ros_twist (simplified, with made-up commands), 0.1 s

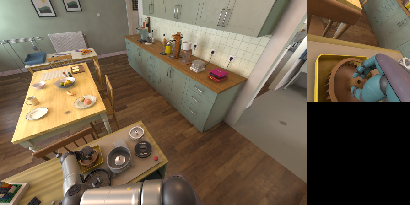R 639 330 849, -1 0 -100, 81 -58 -1, 17, tips 15 30 124, 24 61 125, 7 63 125, -10 43 56, -22 42 50. Base. Camera 17 115 1765, 66 -38 -65, -49 -87 0

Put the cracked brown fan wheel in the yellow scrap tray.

twist: {linear: {x: -0.002, y: 0.002, z: -0.030}, angular: {x: 0.00, y: 0.00, z: 0.00}}
gripper: {position: 0.002}
thumb: {thumb_x: 0.000, thumb_y: 0.000, thumb_z: 0.000}
index: {index_x: 0.000, index_y: 0.000, index_z: 0.000}
middle: {middle_x: 0.000, middle_y: 0.000, middle_z: 0.000}
ring: {ring_x: 0.000, ring_y: 0.000, ring_z: 0.000}
little: {little_x: 0.000, little_y: 0.000, little_z: 0.000}
cmd_vel: {linear: {x: 0.000, y: 0.000}, angular: {z: 0.00}}
